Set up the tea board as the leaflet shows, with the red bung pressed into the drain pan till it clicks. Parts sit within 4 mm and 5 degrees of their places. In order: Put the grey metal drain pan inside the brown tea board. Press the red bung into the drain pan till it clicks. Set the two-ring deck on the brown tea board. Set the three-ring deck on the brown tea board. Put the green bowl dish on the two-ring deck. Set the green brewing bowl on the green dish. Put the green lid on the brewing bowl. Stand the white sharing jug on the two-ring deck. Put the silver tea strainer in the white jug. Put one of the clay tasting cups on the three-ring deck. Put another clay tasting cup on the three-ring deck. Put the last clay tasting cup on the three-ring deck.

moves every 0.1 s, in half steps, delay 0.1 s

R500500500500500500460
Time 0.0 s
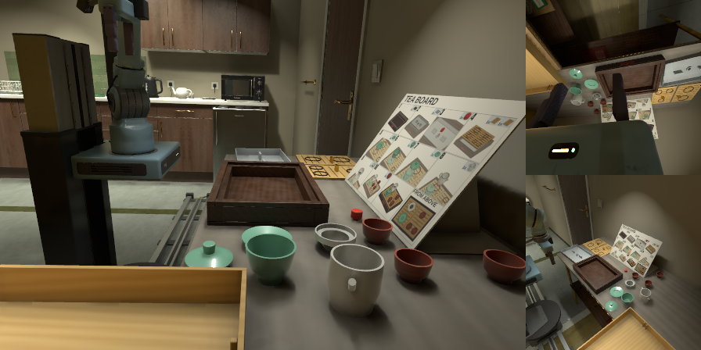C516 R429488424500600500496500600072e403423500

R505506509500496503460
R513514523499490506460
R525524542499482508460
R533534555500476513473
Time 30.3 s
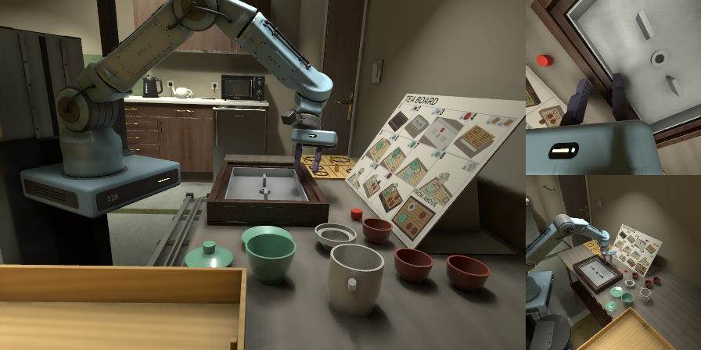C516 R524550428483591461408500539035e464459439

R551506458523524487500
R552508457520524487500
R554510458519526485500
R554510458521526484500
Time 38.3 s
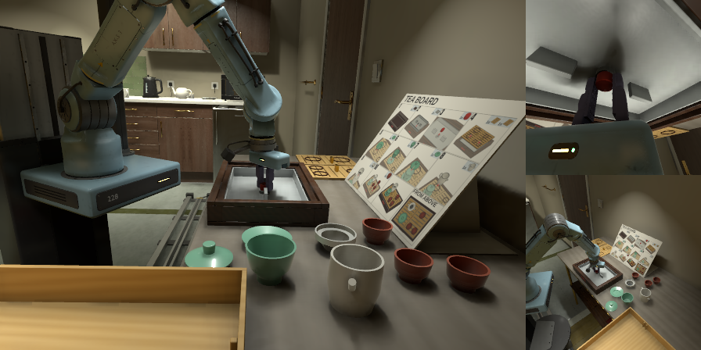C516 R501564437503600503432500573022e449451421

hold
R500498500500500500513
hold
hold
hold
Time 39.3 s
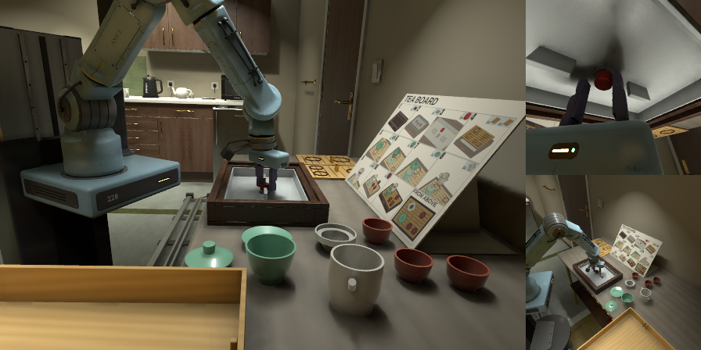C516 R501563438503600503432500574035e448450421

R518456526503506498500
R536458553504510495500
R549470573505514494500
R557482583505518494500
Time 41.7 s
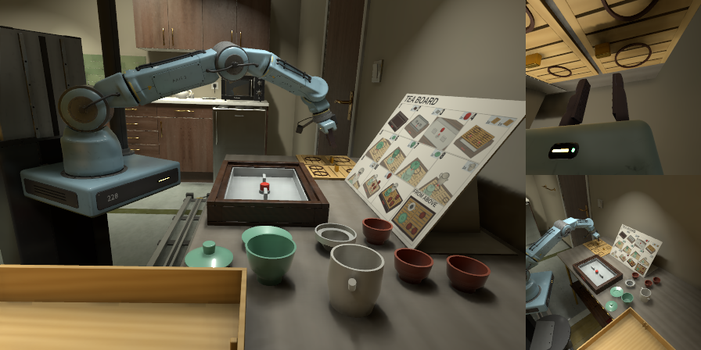C516 R565553530539592502497500600035e475485491

R501512502
hold
R500502500
hold
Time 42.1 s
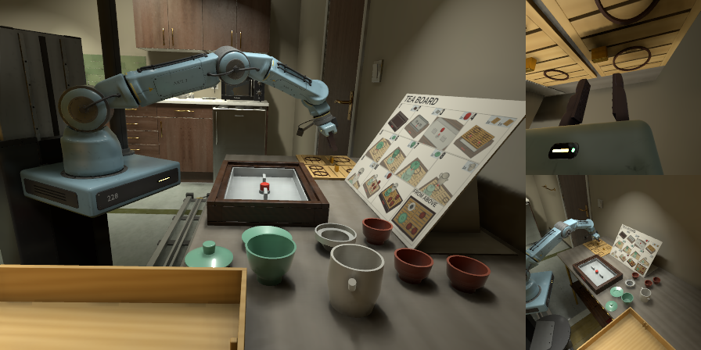C516 R565555531540592502496499600035e475488492

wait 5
R500502500
hold
hold
hold
R500514500499500498500
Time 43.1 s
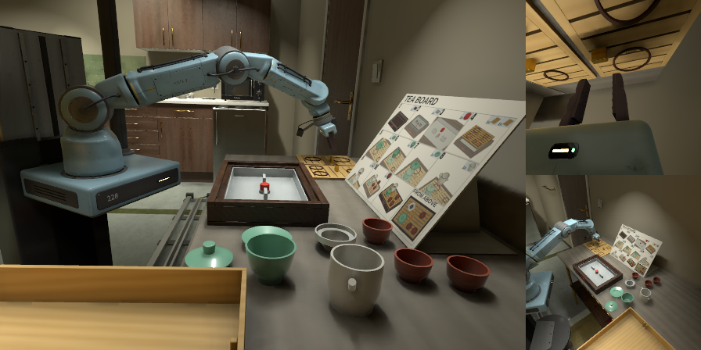C516 R565556531540592502496499600035e475488492

R500528500
R500536497
R502534496
R502532496
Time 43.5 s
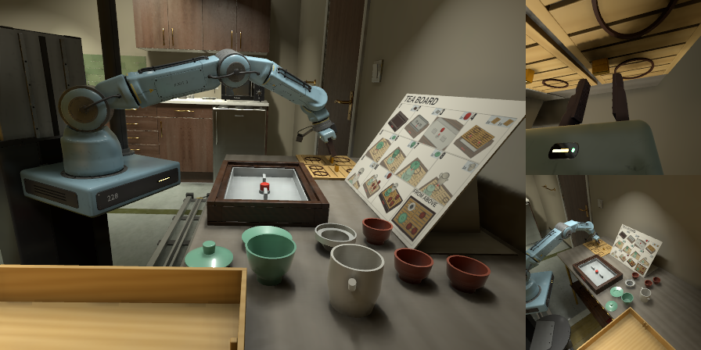C516 R565562531540592501496500600035e476490493

R500526497
R500520497
R502514499
R500506500
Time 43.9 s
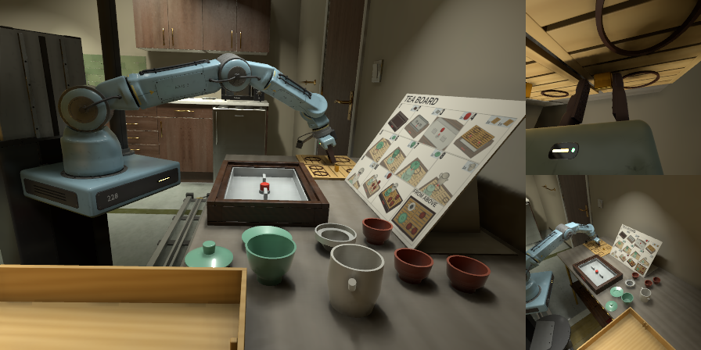C516 R565567530540592501496500600035e477493493

hold
hold
hold
R500500500500500500465
hold
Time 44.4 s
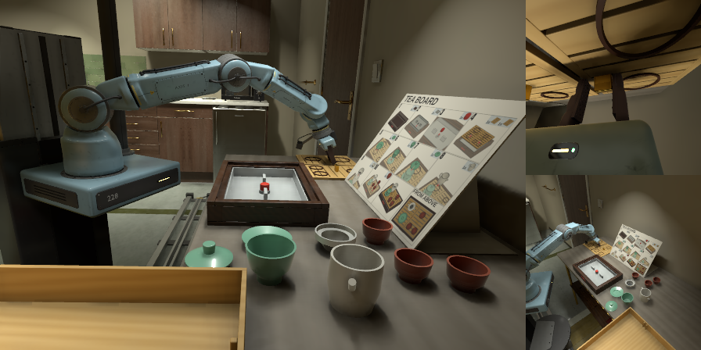C516 R565567530540592501496500600035e477493493

hold
hold
hold
hold
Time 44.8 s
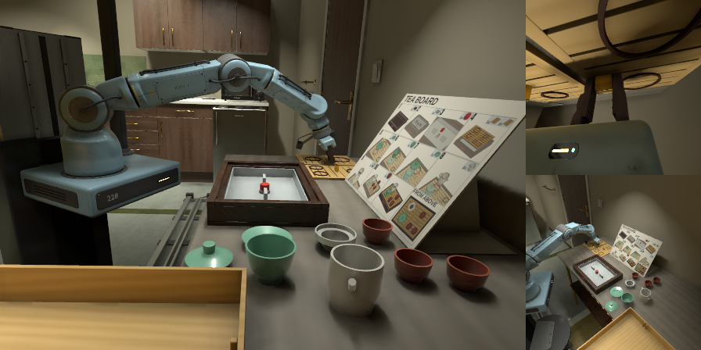C516 R565567530540592501496500600024e477493493

hold
hold
R500498500
R500486500
R499468498
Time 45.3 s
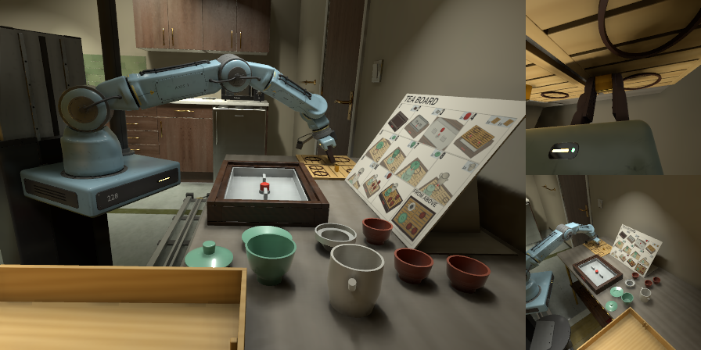C516 R565567530540592501496500600023e477493493

R491448489
R480438475
R468442452
R454458434
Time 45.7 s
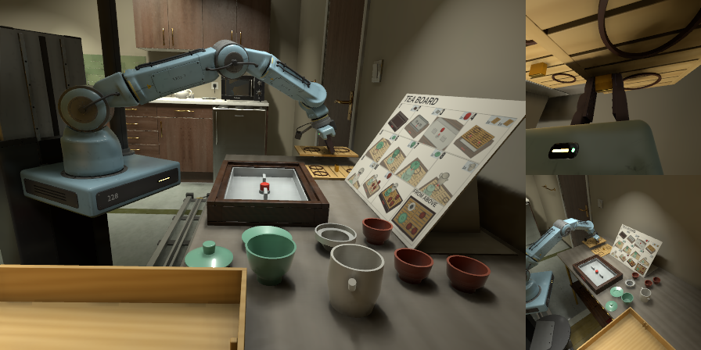C516 R562556526541591501496500600023e475484490

R448474424
R443482420e468422439
R441486417
R442490416
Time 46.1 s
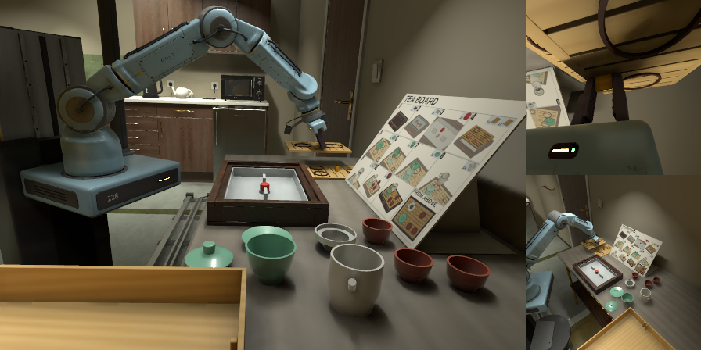C516 R551550509541591501496500600023e468464478

R443492417
R443492417
R442490419
R441490417
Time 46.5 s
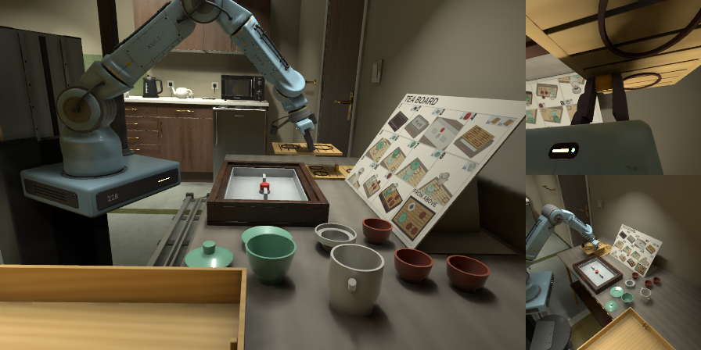C516 R538549491541591501496500600023e460452467

R442492416
R442492416
R442492416
R442492419
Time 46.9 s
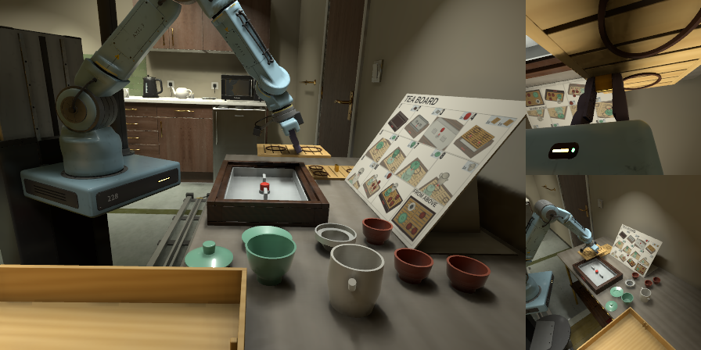C516 R526547472541591501496500600023e451442457

R444494422
R448496426
R455502436
R460504442
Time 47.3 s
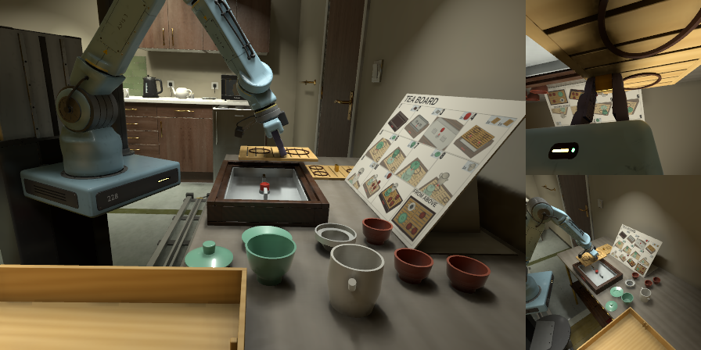C516 R514546455541591501496500600023e442437447

R468510456
R476516466
R488518481
R495516494
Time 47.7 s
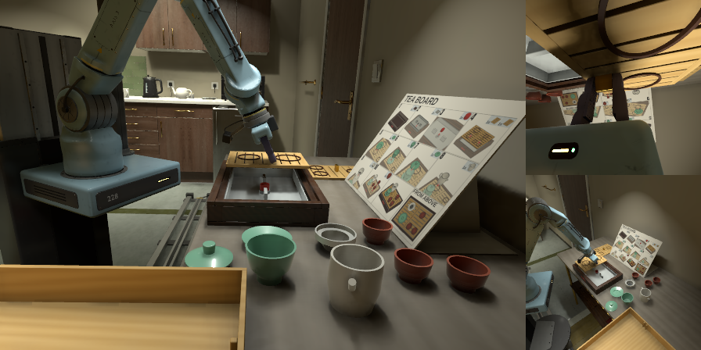C516 R508548446540591502496500600023e439435442

R499510498
R500504500
hold
hold
hold
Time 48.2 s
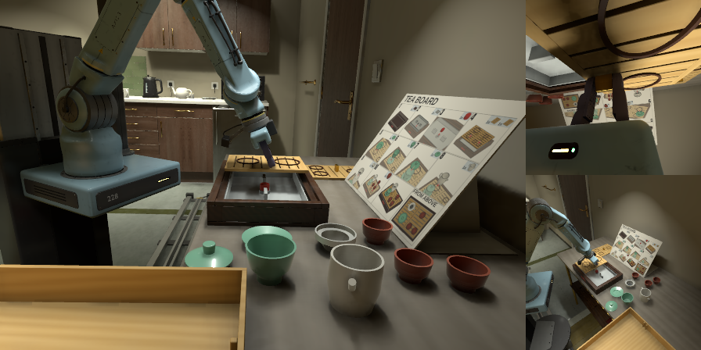C516 R508550446540591501496500600023e440436442

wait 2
R497510500
R496522498
R497524500
R497520502
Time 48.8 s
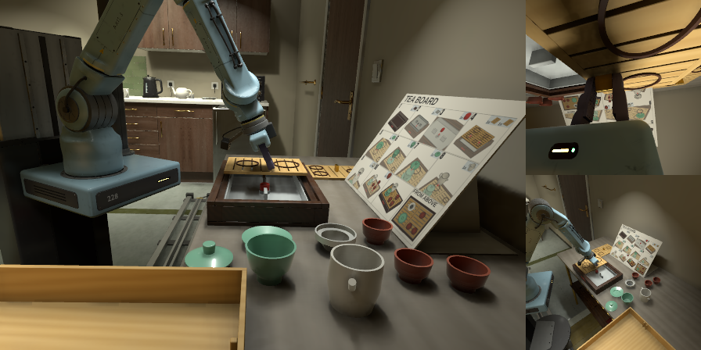C516 R507553445540591501496500600023e442437443

R498514504
R501510504
hold
hold
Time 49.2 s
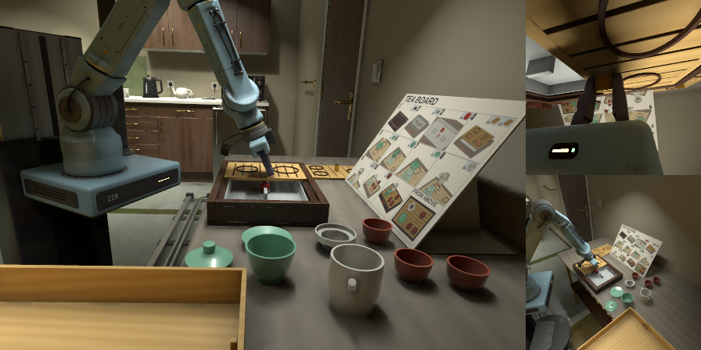C516 R507556446540591501496500600023e445439445

hold
R500502500500500500510
R500502500500500500508
hold
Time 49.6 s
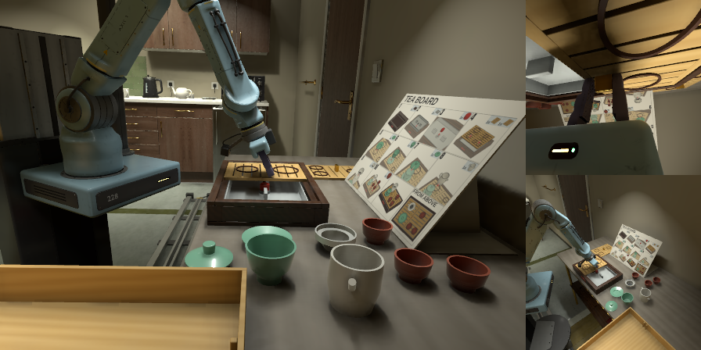C516 R507556446540591501496500600032e445439446

hold
R498500501
R498500504
R501490504
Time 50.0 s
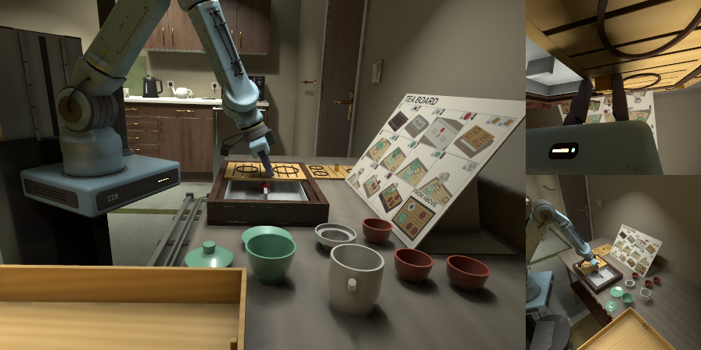C516 R507556446540591501496500600031e445439446

R501470502
R510456510501500502500
R528452529501500504500
R550466548501500507500e507506489
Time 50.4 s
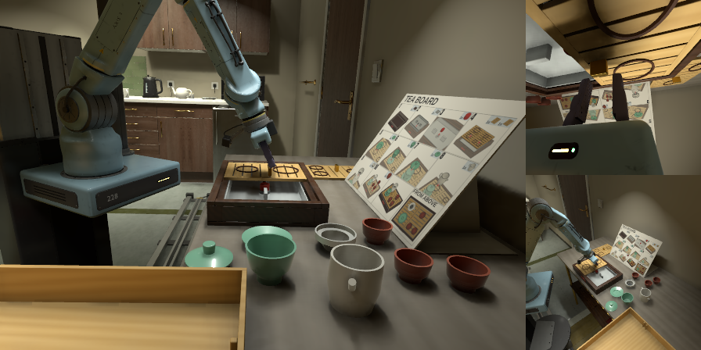C516 R508549448540592502497500600031e441437443

R563488562501500507500e535526503
R573506568500500510500e555538515
R574514572500498513500
R572514573500498510500
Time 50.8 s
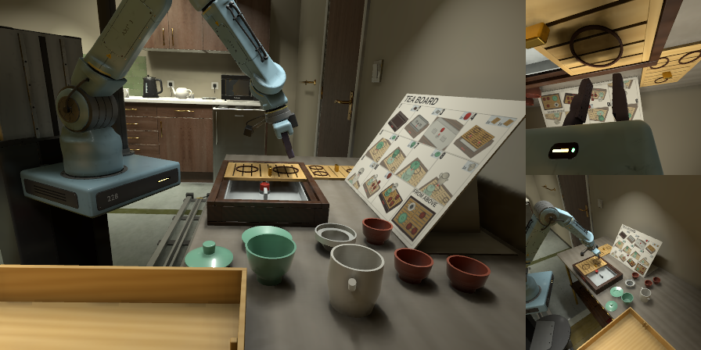C516 R523547462533594502496499600031e447441444

R570516570500500510500
R574516572500500510500
R572516570500500510500
R570514570500500510500
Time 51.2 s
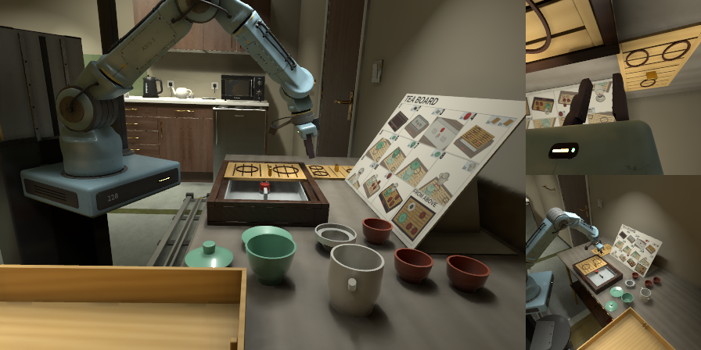C516 R538551478525597502496499600031e461453451

R572516570500500510500
R568516564499500508500
R560512557499500508500
R552510551501500507500
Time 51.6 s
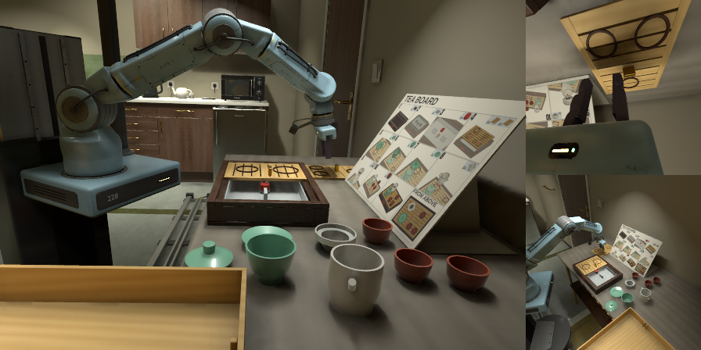C516 R553554493517598501496499600031e473470462

R545510541501500504500
R531506529500500503500
R520504520
R513502513
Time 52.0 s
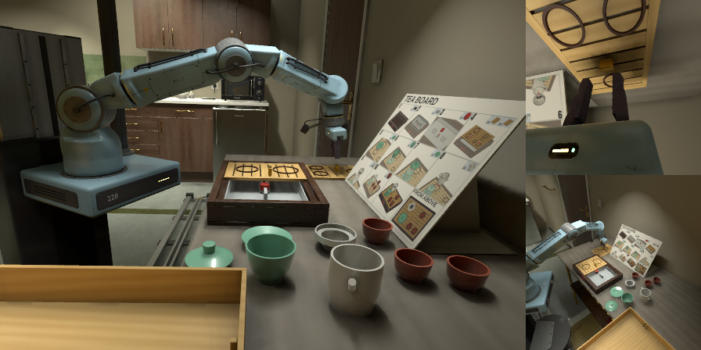C516 R561556501513599501496499600031e479486472

R506500505
hold
hold
R500500500
hold
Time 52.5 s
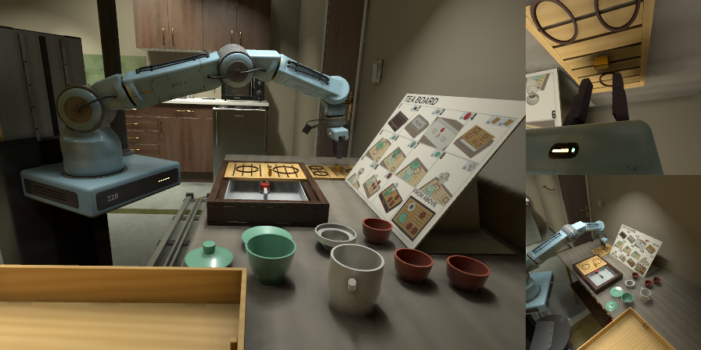C516 R562556502513599501496499600031e480489474

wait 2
R502514499500502500504
R503526498
R502534496
R501532494
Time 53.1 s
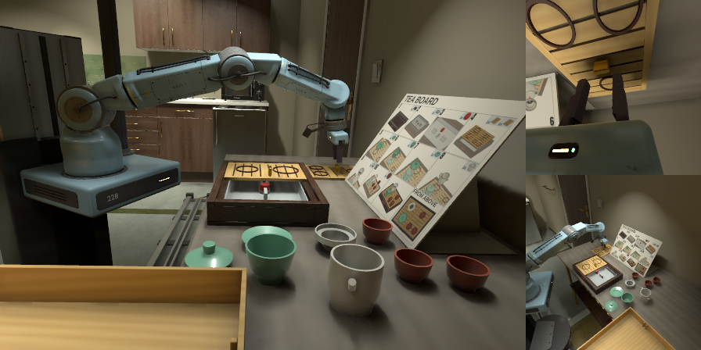C516 R563560502513599501497499600035e481491474

R502530496
R500526497
R499518498
R500510497
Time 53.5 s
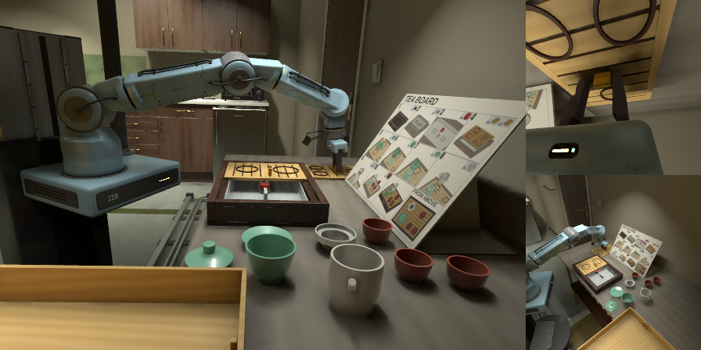C516 R563566501513599501497499600035e482494474

R502506499
hold
hold
hold
R500500500500500500465
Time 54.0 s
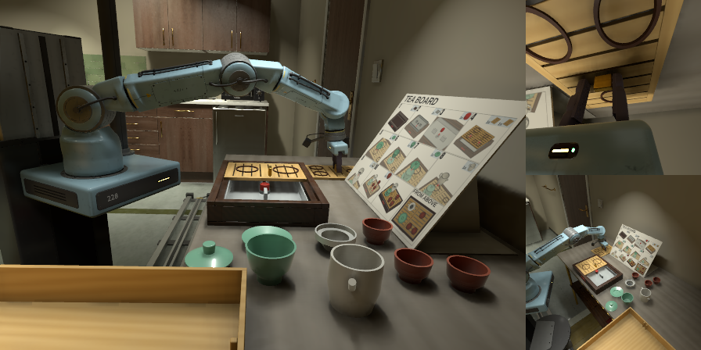C516 R563567501513599501497499600035e482495474

hold
hold
hold
hold
